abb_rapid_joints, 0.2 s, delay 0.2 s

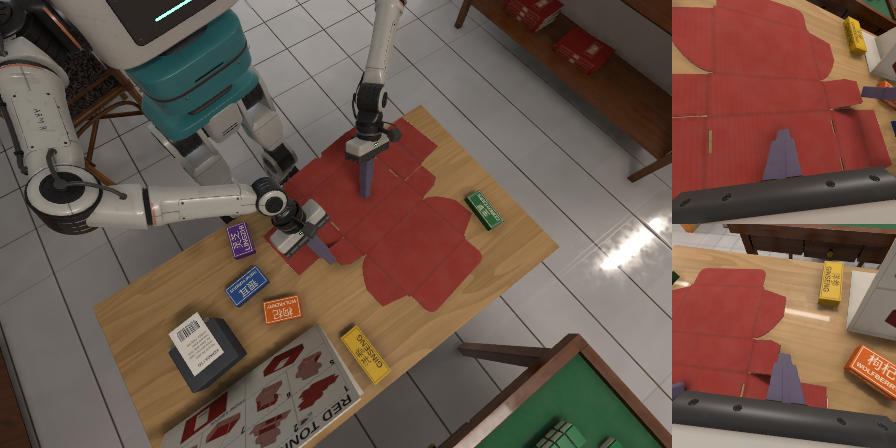R joints 84 23 -113 84 -125 48 85, 608 -81 822, 50 12 -86, -2 -99 -15, 0. L joints 79 43 -113 95 -116 29 71, 537 130 788, 38 -38 -84, -2 -91 41, 0. Torso joints 386. Base. Camera 754 -191 1600, -24 23 -94, 70 71 -1
T_ROB_R: MoveAbsJ [84.2,22.5,-112.8,84.0,-125.0,48.3,84.8], vmax, fine, tool0;
T_ROB_R: g_MoveTo 0.0;
T_ROB_L: MoveAbsJ [78.9,42.6,-113.2,95.2,-115.8,29.3,71.2], vmax, fine, tool0;
T_ROB_L: g_MoveTo 0.0;
Set_torso [386.1];
Set_base [0.0,0.0,0.0];

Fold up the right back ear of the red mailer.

T_ROB_R: MoveAbsJ [85.6,18.2,-112.2,82.4,-122.9,49.9,85.6], vmax, fine, tool0;
T_ROB_L: MoveAbsJ [78.3,41.9,-113.8,93.8,-114.9,29.3,70.3], vmax, fine, tool0;
